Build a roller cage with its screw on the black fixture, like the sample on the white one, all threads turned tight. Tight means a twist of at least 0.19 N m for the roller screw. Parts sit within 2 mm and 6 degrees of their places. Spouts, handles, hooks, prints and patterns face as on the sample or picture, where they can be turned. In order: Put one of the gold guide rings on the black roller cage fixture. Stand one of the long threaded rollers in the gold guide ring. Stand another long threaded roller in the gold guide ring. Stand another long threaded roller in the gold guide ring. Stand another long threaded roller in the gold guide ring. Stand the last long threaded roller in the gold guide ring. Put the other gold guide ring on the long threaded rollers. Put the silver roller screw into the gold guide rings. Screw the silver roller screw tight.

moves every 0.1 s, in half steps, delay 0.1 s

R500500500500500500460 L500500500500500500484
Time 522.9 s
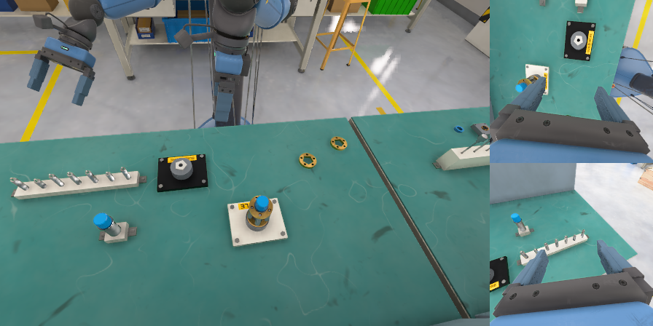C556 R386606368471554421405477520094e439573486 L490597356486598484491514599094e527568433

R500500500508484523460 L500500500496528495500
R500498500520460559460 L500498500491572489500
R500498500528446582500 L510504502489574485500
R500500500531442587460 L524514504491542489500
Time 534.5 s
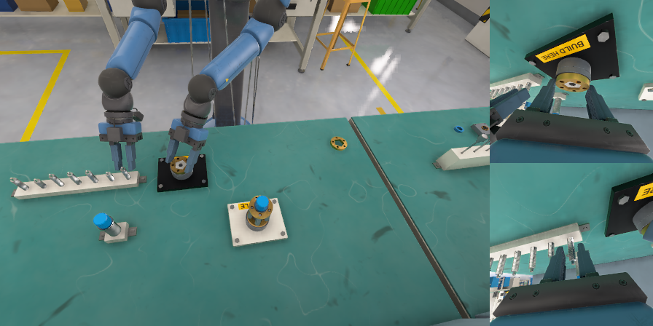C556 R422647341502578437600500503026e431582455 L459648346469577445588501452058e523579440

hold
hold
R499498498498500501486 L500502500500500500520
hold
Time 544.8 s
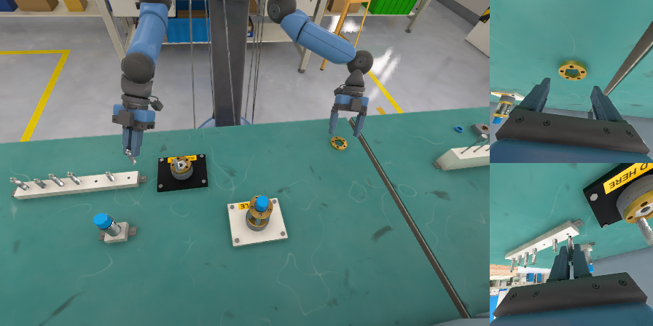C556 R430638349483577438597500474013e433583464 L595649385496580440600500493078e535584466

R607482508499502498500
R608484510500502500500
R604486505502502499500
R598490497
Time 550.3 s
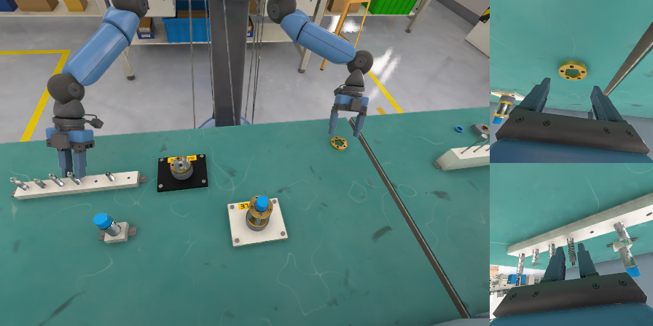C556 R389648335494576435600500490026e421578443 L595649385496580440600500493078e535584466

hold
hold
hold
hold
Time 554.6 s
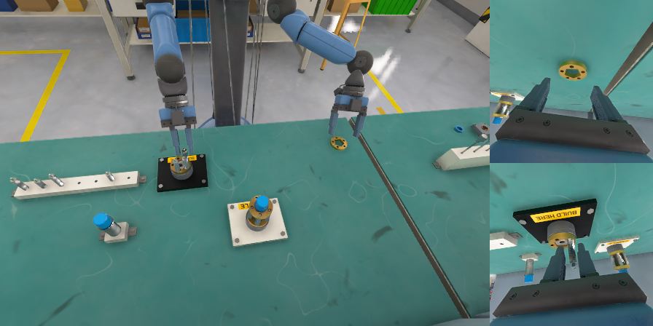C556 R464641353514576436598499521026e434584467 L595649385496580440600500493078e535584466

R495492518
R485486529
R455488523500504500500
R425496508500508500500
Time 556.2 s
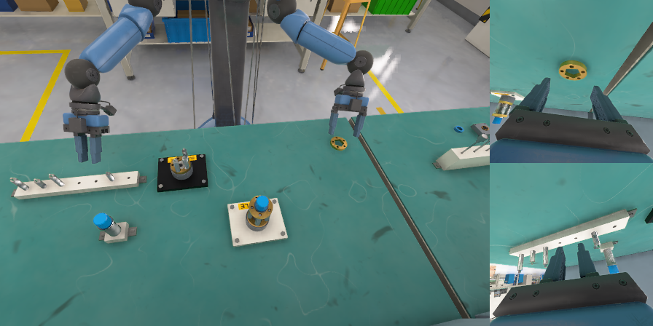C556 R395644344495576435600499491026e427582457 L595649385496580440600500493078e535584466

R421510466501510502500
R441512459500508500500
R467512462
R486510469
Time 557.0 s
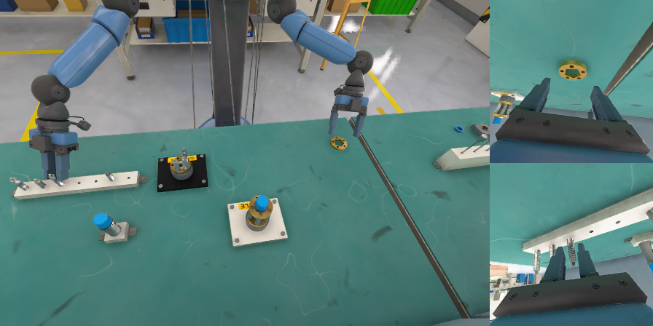C556 R378648333490576436599500484026e416576439 L595649385496580440600500493078e535584466

hold
hold
R500500500500500500485
hold
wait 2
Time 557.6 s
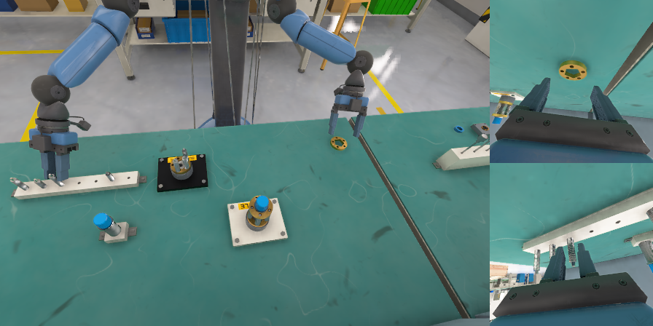C556 R378648333490576436599500484026e416576439 L595649385496580440600500493078e535584466

hold
hold
R501490502
R500472504
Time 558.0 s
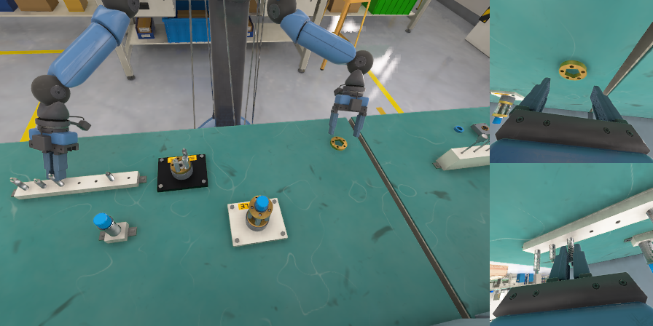C556 R378648333490576436599500484013e416576439 L595649385496580440600500493078e535584466

R517466519500496500500
R550474537500490500500
R578482541498486501500
R595484534498486501500
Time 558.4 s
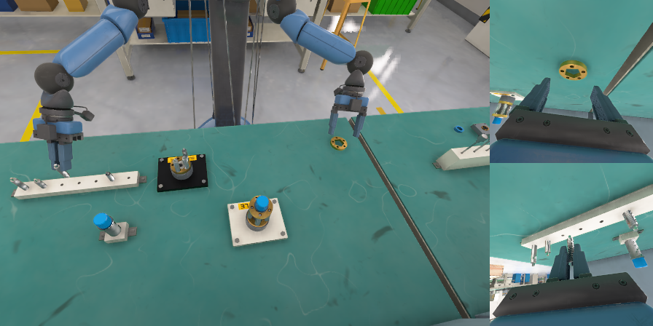C556 R385642338493576435599500489013e420579446 L595649385496580440600500493078e535584466

R601486524500486500500
R602488521500484500500
R602488521500484500500
R602488521500486500500
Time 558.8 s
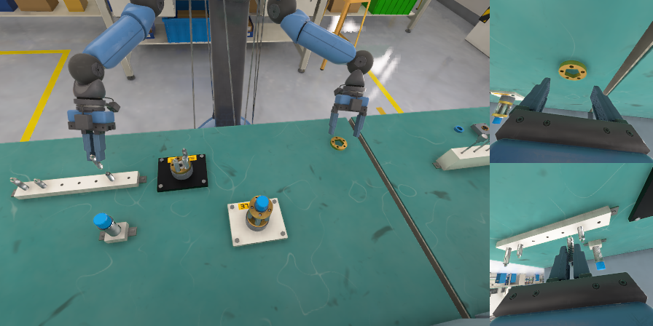C556 R408639344500576435600500500013e428582458 L595649385496580440600500493078e535584466

R602488521499486498500
R603488523499484498500
R603486523500484500500
R602486521500484500500
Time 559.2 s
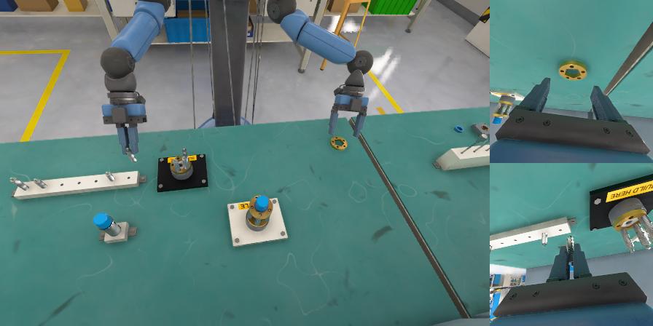C556 R430636349507576435599500511013e432583466 L595649385496580440600500493078e535584466

R599490514499486498500
R591496502499488498500
R567504493502492499500
R535512486502496499500
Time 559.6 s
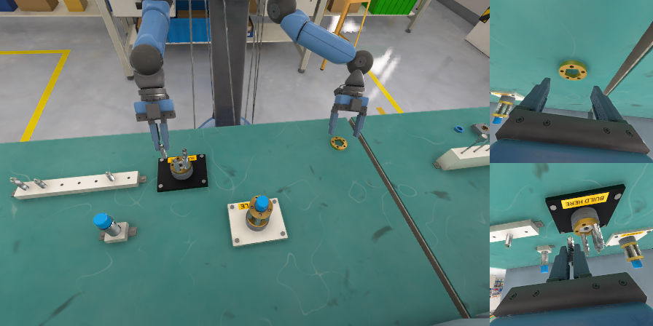C556 R451634351513575436598500521013e433584468 L595649385496580440600500493078e535584466

R512514483
R502510490
hold
R500500500
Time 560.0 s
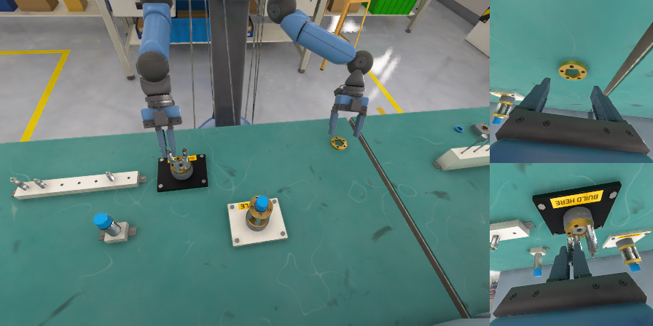C556 R454637348514576436598500521013e434583464 L595649385496580440600500493078e535584466

hold
hold
hold
R500504500
R500510500
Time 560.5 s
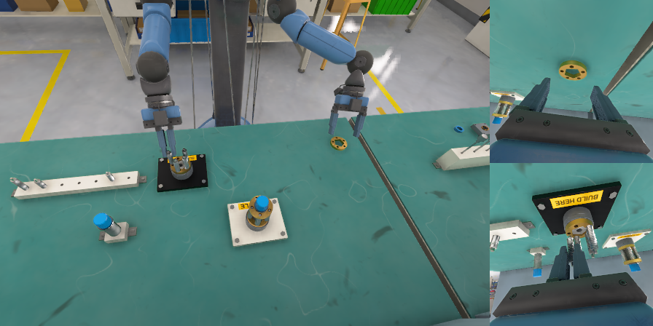C556 R454637348514576436598500521013e434583464 L595649385496580440600500493078e535584466

R500512500
R498512501
R499510503
R501506502
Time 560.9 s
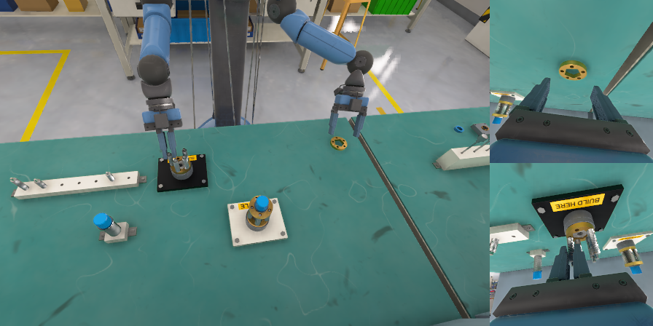C556 R454640348514576436598500522013e434583464 L595649385496580440600500493078e535584466

hold
R500502500
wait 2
R500502500500500500513
hold
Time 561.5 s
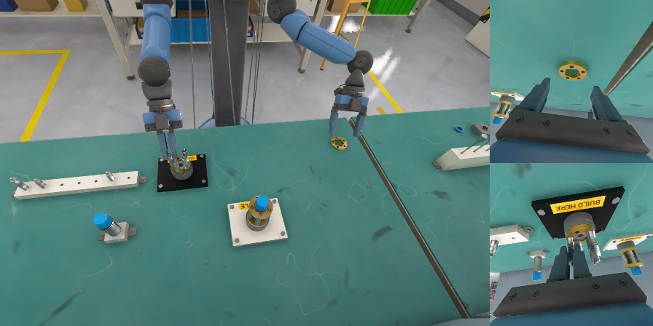C556 R454640348514576436598500521013e434583464 L595649385496580440600500493078e535584466

hold
hold
hold
hold
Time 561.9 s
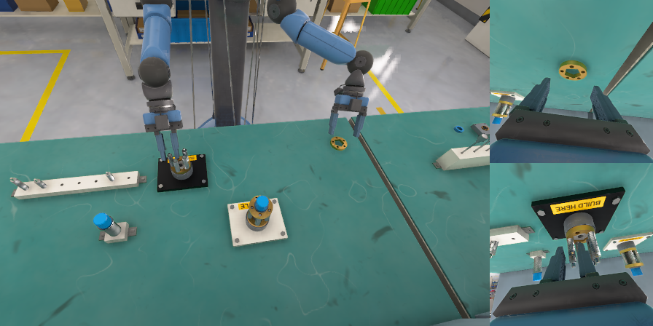C556 R454641348514576436598500521026e434583464 L595649385496580440600500493078e535584466

R496494511
R493486527
R469486529500502500500
R435490517500508500500
R410494500500514500500
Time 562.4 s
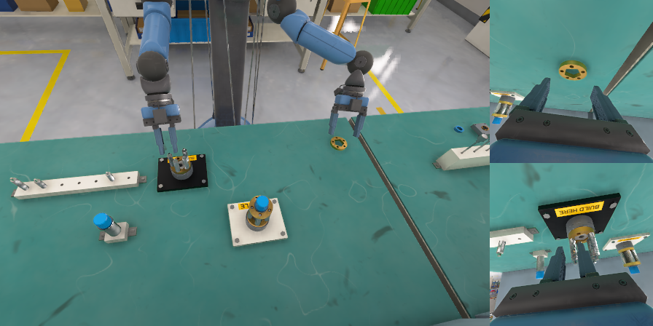C556 R451639352514576436598500521026e433584469 L595649385496580440600500493078e535584466

R397500486500516500500
R393504478498516501500
R393504478498516501500
R393502478498518501500
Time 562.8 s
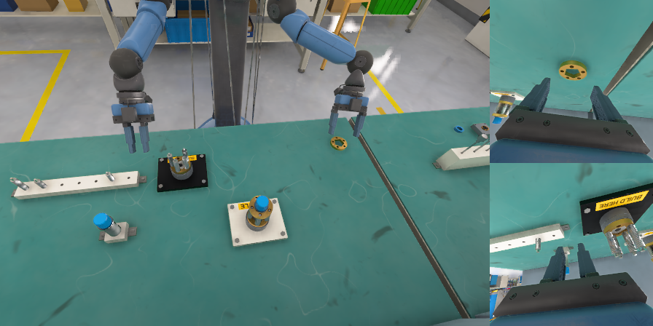C556 R429639351507575435599500510026e432584468 L595649385496580440600500493078e535584466

R393502478500518500500
R393504478500516500500
R393504478498516501500
R394504480499518503500
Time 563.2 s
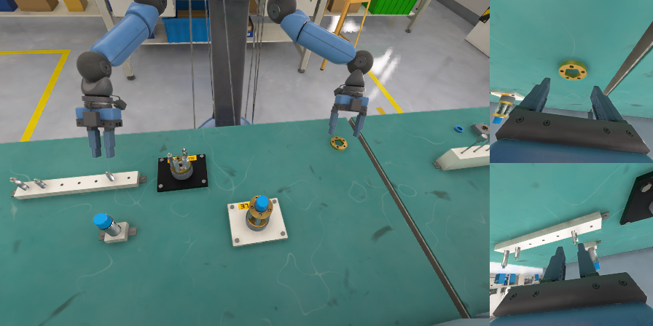C556 R406639346499575434600499498026e429583460 L595649385496580440600500493078e535584466

R392502481501518502500
R394502480500518500500
R394502480500518500500
R396504479500516500500
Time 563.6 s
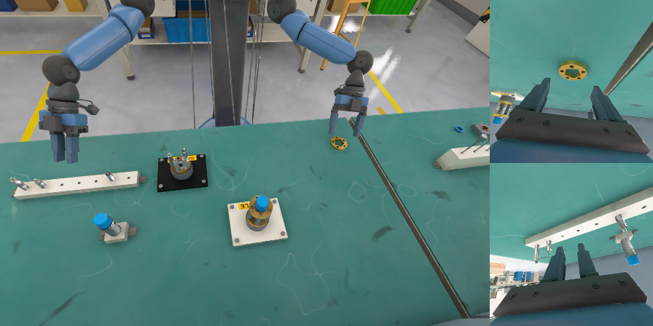C556 R382640341490574434599499485026e422580451 L595649385496580440600500493078e535584466

R399506476499516503500
R417514472501512502500
R447522465500506500500
R471526465500504500500
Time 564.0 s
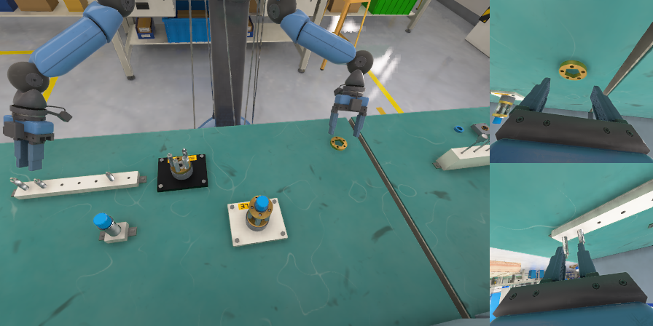C556 R360642336483574435597500474026e411574439 L595649385496580440600500493078e535584466

R488524473
R496516482
R498508492
R498502496
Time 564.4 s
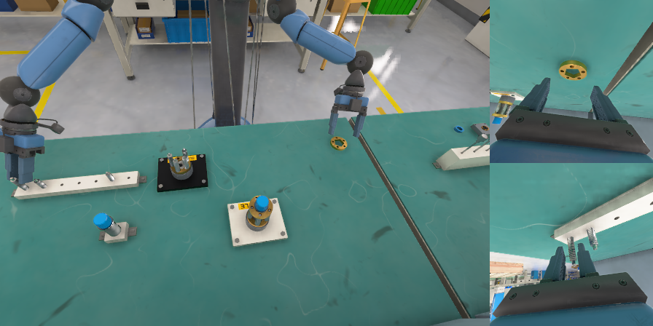C556 R356647330482574436596500472026e404567428 L595649385496580440600500493078e535584466

R500500500
hold
hold
hold
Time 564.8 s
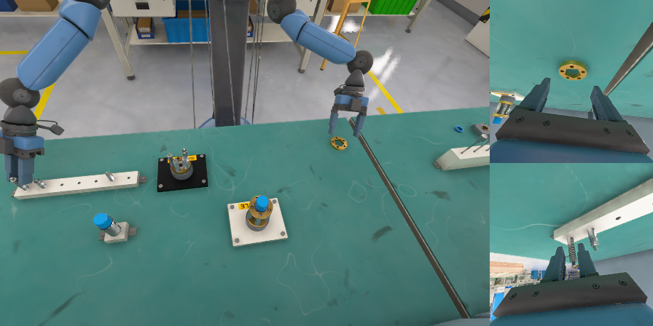C556 R356648329482574436596500472026e404566427 L595649385496580440600500493078e535584466

R500500500500500500485
hold
hold
hold
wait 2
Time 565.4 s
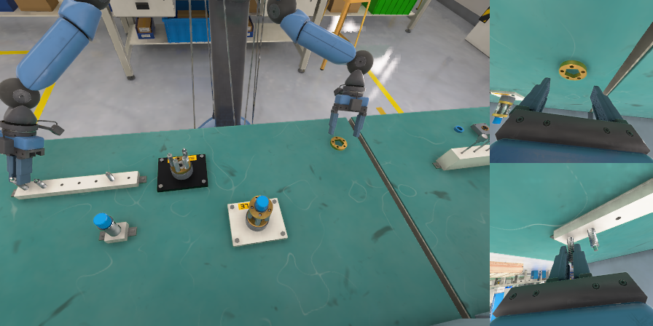C556 R356648329482574436596500472013e404566427 L595649385496580440600500493078e535584466

R501490502
R502474505500498500500
R515468524500494500500
R539476552500486500500
R567484560498480501500
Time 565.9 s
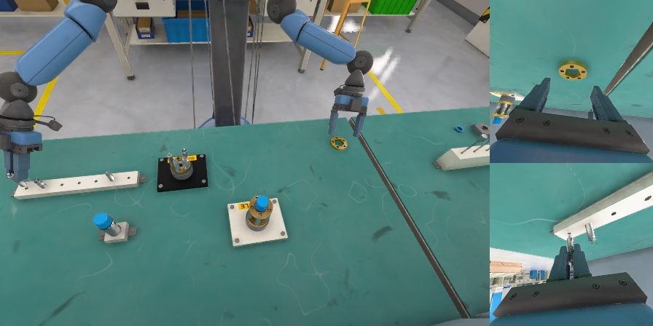C556 R357644332483575436597500474013e407570432 L595649385496580440600500493078e535584466

R588486543498478501500
R602490526500478500500
R607492517500478500500
R608492515500478500500
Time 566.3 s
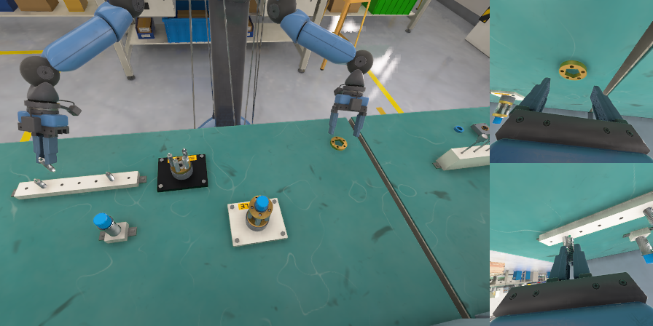C556 R375640342493574434599500489013e418579448 L595649385496580440600500493078e535584466

R606490515499476498500
R606490515499476498500
R607490517500478500500
R607488517500478500500
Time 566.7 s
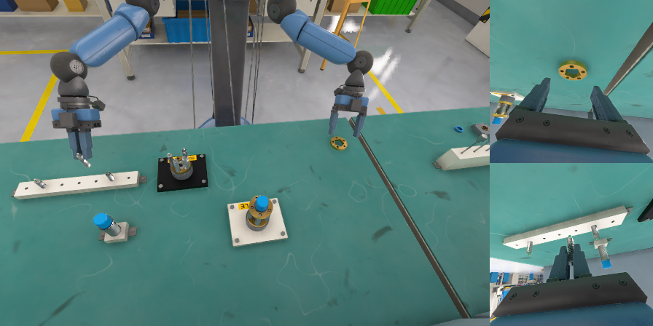C556 R402638345506574434600500509013e428583459 L595649385496580440600500493078e535584466

R607488517499476498500
R604490516499476498500
R604490516500478500500
R605490518500478500500
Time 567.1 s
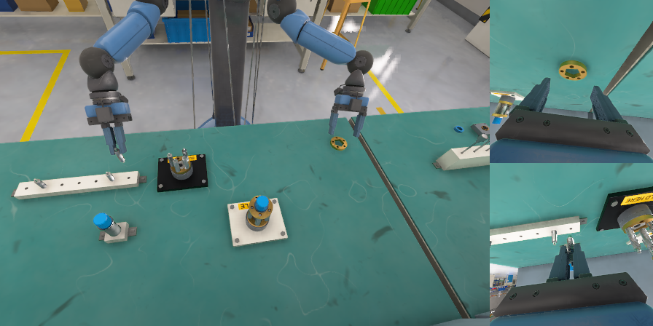C556 R422636348516574435597500524013e431583464 L595649385496580440600500493078e535584466

R607490517499478498500
R602492517499478498500
R598492517500478500500
R576500512500484500500
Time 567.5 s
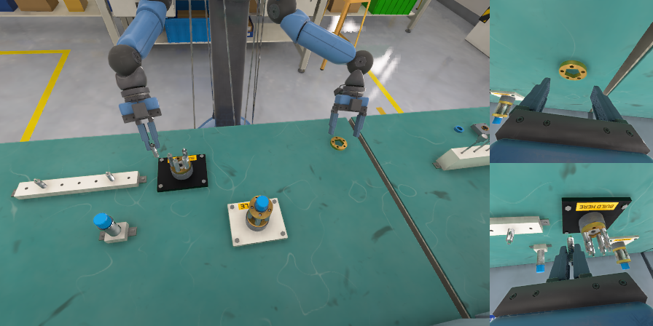C556 R446634352526574439592500539013e432584468 L595649385496580440600500493078e535584466

R540514506
R514518502499498498500
R505510502
R503504501
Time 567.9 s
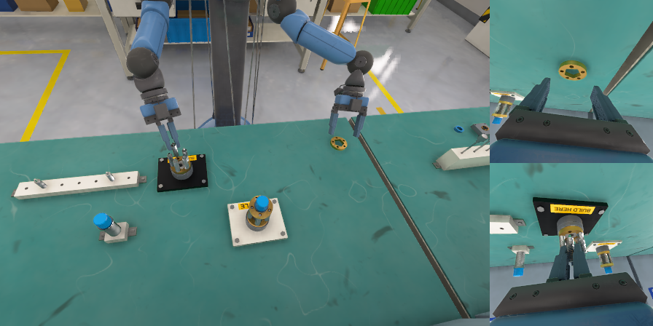C556 R457636354530574441589500546013e433584468 L595649385496580440600500493078e535584466

hold
hold
hold
R499502498 L498510496
R498506496 L498522492
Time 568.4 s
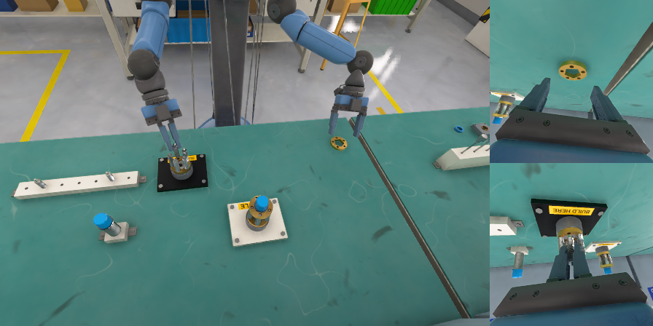C556 R457637354531574441589500546013e433584468 L595649385496580440600500493078e535584466

R499510498 L499528487
R500512500 L499528487
R500512500 L498524490
R500508500 L498520492
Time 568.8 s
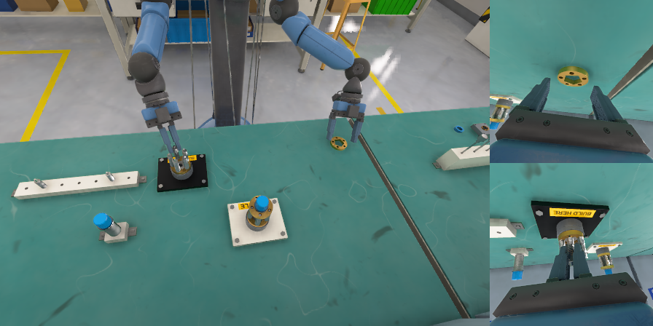C556 R457639354531574441589500546013e433584467 L595654382496580440600500493078e538584465

L500512496
L499504498
L500502500
hold
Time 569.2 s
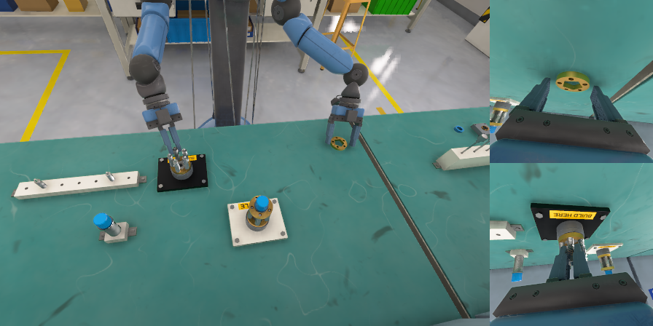C556 R457640354531574440589500546013e433584467 L595657381496580440600500493078e539584464

hold
hold
R500500500502500499533 L500498500500500500475
hold
hold
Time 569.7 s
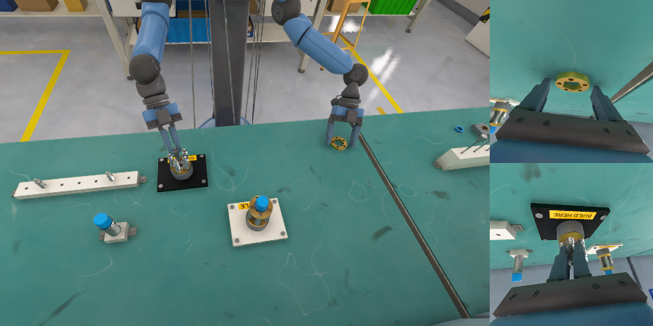C556 R457640354531574441589500546013e433584467 L595657381496580440600500493078e539584464

hold
hold
hold
hold
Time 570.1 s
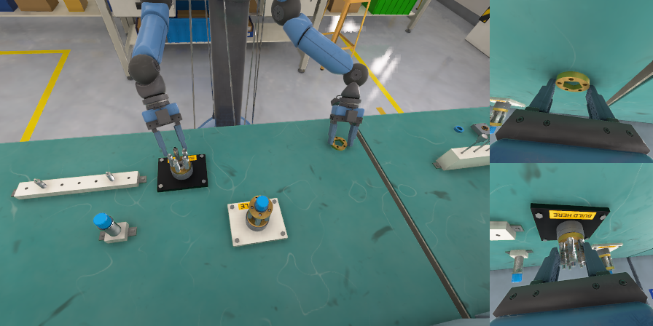C556 R457640354531575441589499546046e433584467 L595657381496580440600500493058e539584464

hold
R499490503 L497490499
R498474505 L496472500500502500500
R496450506 L473462495499508498500
